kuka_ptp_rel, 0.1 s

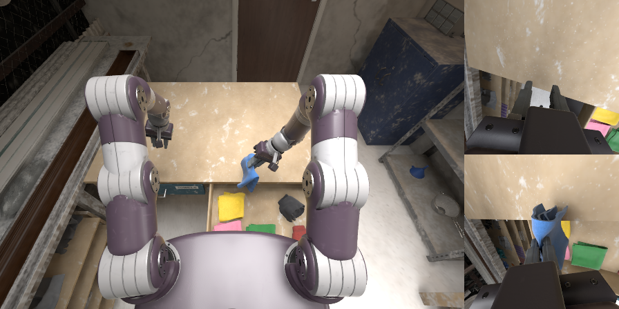R joints 2 51 -5 115 60 37 -56, 442 -83 962, -1 53 -85, 0 -85 -53, 10. L joints 7 60 -22 104 155 -36 -167, 528 299 991, 6 26 -96, 1 -96 -26, 35. Torso joints 785. Base. Head 0 55. Camera 13 -2 1650, 57 0 -82, 0 -100 0

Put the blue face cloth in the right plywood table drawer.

R: PTP_REL {A1 -0.03, A2 0.03, A3 -0.01, A4 -0.05, A5 -0.03, A6 0.00, A7 0.07}
R: GRIP(5.9)
L: PTP_REL {A1 0.02, A2 0.05, A3 0.00, A4 -0.08, A5 0.04, A6 -0.02, A7 -0.06}
SET_base({forward -7.1, left -5.4, turn_left 0.00})
